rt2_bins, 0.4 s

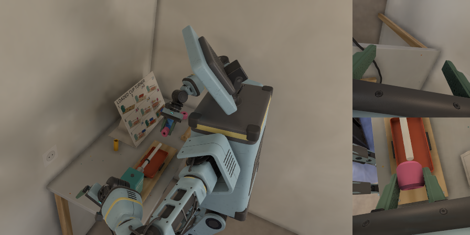R 320 -164 148, -1 65 -76, 100 0 -1, 37. L 380 399 149, 55 2 -84, 83 11 55, 110. Base. Camera -65 911 1135, 24 -76 -61, -90 -40 14

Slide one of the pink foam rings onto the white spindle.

0 127 141 93 129 128 128 172 128 128 128 128 128 128 0 128 128 128
